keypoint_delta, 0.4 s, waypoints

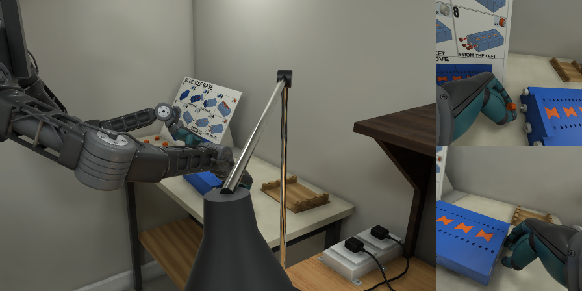R 44 567 1107, -17 93 33, 88 0 47, 20, tips 14 29 125, 24 64 125, 6 64 125, -10 40 66. L -78 560 1375, 19 70 -69, -78 -32 -54, 8, tips 15 -30 124, 15 -62 125, 7 -45 62, -10 -43 56. Base. Camera 595, 0 34 94, 100 0 0

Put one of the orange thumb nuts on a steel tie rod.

R500500501504500501496500497t500499500i500500500m500501500r500500499 L505506492507500504494495495t501492498i501507498m500500500r500500500 B500500500
